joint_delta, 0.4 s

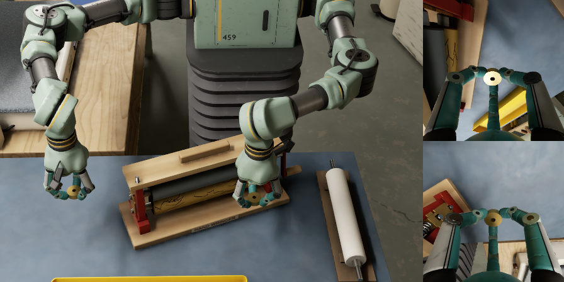R joints 108 50 -111 72 -110 104 -68, 565 -414 139, 0 0 -100, -57 -82 0, 25, tips 0 -20 146, 18 10 145, -18 10 146. L joints 93 4 -89 63 -125 113 87, 579 -10 117, -1 0 -100, 43 90 -1, 24, tips 0 19 146, 19 -11 146, -17 -9 146. Torso joints 398. Base. Camera 1487 -144 1148, -73 3 -68, 3 100 1

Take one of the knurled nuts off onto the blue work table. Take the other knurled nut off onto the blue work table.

R406546543421481449920485t500512495i488492494m514490493 L426449473369497407372485t500489495i485508493m515507492 B500500500
